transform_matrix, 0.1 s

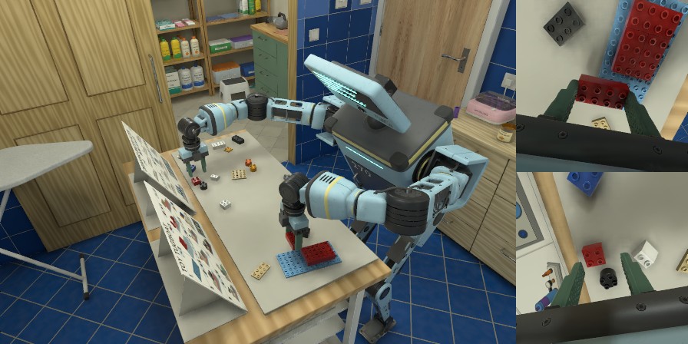R 599 -509 908, 0 1 -100, -100 4 0, 51. L 507 45 922, 1 0 -100, 23 97 0, 62. Base. Camera 1001 691 1764, -41 -70 -58, -84 53 -5
right matrix: -0.037 -0.999 -0.005 0.599 -0.999 0.037 0.010 -0.509 -0.009 0.005 -1.000 0.908; gripper: 0.051
left matrix: -0.974 0.227 0.007 0.507 0.227 0.974 -0.005 0.045 -0.008 -0.003 -1.000 0.922; gripper: 0.062
base: 0.000 0.000 0.000

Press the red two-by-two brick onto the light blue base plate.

right matrix: -0.037 -0.999 -0.004 0.599 -0.999 0.037 0.009 -0.509 -0.009 0.005 -1.000 0.908
left matrix: -0.968 0.252 0.007 0.514 0.252 0.968 -0.005 0.077 -0.008 -0.003 -1.000 0.915; gripper: 0.052
